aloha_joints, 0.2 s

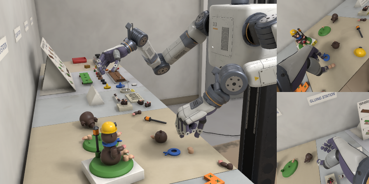R joints 37 33 -29 120 26 -76 92, 605 -122 190, 39 66 -64, 87 -50 0, 40, tips 15 19 124, 21 74 125, 4 75 125, -12 75 122, -27 77 109. L joints 63 91 -79 119 88 -37 11, 446 345 70, -7 -20 -98, -95 32 0, 17, tips 15 -24 125, 15 -69 126, 7 -44 74, -10 -40 66, -21 -39 60. Torso joints 623. Base. Camera 811 1065 470, -26 -91 -31, -96 29 -4
[1.102, 1.583, -1.386, 2.075, 1.531, -0.647, 0.201, 0.18, 0.015, -0.024, 0.125, 0.015, -0.069, 0.126, 0.007, -0.044, 0.074, -0.010, -0.040, 0.066, -0.021, -0.039, 0.060, 0.641, 0.576, -0.512, 2.087, 0.450, -1.318, 1.609, 0.42, 0.015, 0.019, 0.124, 0.021, 0.074, 0.125, 0.004, 0.075, 0.125, -0.012, 0.075, 0.122, -0.027, 0.077, 0.109, 0.623, 0.000, 0.000, 0.000]

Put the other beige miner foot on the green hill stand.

[1.077, 1.606, -1.406, 2.079, 1.537, -0.597, 0.236, 0.18, 0.015, -0.024, 0.125, 0.015, -0.069, 0.126, 0.007, -0.044, 0.074, -0.010, -0.040, 0.065, -0.021, -0.039, 0.060, 0.641, 0.576, -0.512, 2.086, 0.450, -1.318, 1.609, 0.42, 0.015, 0.020, 0.124, 0.021, 0.074, 0.126, 0.004, 0.075, 0.125, -0.012, 0.075, 0.122, -0.027, 0.077, 0.109, 0.623, 0.000, 0.000, 0.000]
